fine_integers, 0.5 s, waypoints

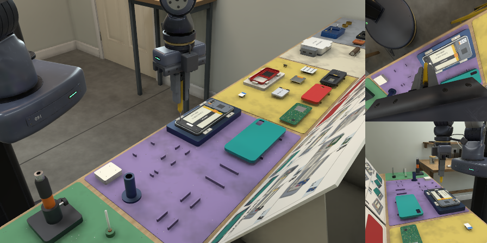R 460 130 99, 0 0 -100, 50 87 0, 11. Base. Camera 713 -456 449, -33 77 -55, 92 38 -1
45983,12953,9884,8117,30335,-49,1116,0,0,0

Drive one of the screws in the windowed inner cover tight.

45695,12938,9733,23357,21013,-82,17,-5,-17,0
